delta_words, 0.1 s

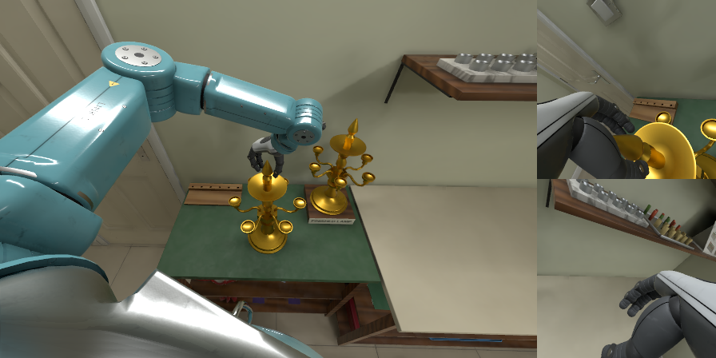R 486 197 173, -8 99 10, 76 0 65, 52, tips 15 13 124, 24 80 125, 6 80 125. L -3 398 419, 1 100 0, 81 -1 -59, 41, tips 16 -19 124, 24 -75 125, 7 -75 125. Base. Camera 781, 0 72 69, 100 0 0

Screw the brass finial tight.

R right 0 tipaway 0 close 1t500500500i500500500m500500500 L right 0 ccw 14 close 8t500496500i500504500m500504500 B500500500
